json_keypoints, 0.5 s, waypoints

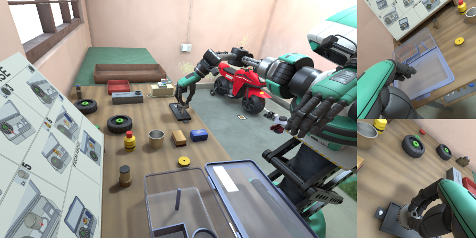R 525 -350 83, 0 0 -100, 98 -21 0, 6, tips 15 36 124, 24 57 125, 6 57 125, -10 42 57, -21 41 52. L 422 115 237, -1 0 -100, -100 0 1, 96, tips 15 12 123, 21 -106 124, 4 -106 125, -13 -107 122, -28 -104 102. Base. Camera 871 333 452, -37 -77 -52, -92 38 8
{"right": {"points": [524.5, -350.1, 202.5, 511.9, -347.2, 82.5, 537.7, -352.9, 82.5], "thumb": [15.3, 35.5, 124.3], "index": [24.0, 57.2, 125.4], "middle": [6.2, 56.8, 124.9], "ring": [-10.0, 42.5, 57.4], "little": [-21.2, 40.7, 52.2]}, "left": {"points": [423.1, 114.5, 357.3, 364.2, 115.0, 237.7, 480.2, 115.1, 236.8], "thumb": [15.1, 12.0, 123.1], "index": [21.1, -105.7, 124.2], "middle": [4.0, -106.3, 125.3], "ring": [-12.5, -106.9, 121.6], "little": [-28.1, -104.5, 102.2]}, "base": [0.0, 0.0, 0.000]}

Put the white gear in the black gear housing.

{"right": {"points": [522.5, -350.9, 190.4, 515.4, -346.8, 70.3, 535.0, -351.1, 70.6], "thumb": [16.3, 42.3, 122.3], "index": [23.0, 52.6, 123.8], "middle": [6.1, 54.2, 123.9], "ring": [-10.1, 42.7, 57.2], "little": [-20.8, 40.7, 52.1]}, "left": {"points": [423.1, 114.5, 357.3, 364.2, 114.9, 237.7, 480.2, 115.0, 236.9]}, "base": [-0.1, 0.0, 0.000]}
